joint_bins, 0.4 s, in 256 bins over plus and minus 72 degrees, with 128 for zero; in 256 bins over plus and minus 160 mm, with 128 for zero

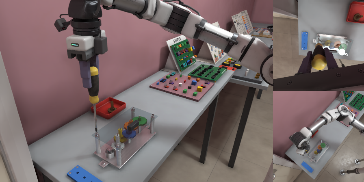R joints -21 107 -78 81 -76 104 -113, 491 498 1058, 2 0 -100, 62 -78 1, 33. Torso joints 590. Base. Camera 12 692 1275, 73 -52 -44, -58 -82 1

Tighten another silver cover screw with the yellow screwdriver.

128 127 128 129 128 127 128 55 128 128 128 128
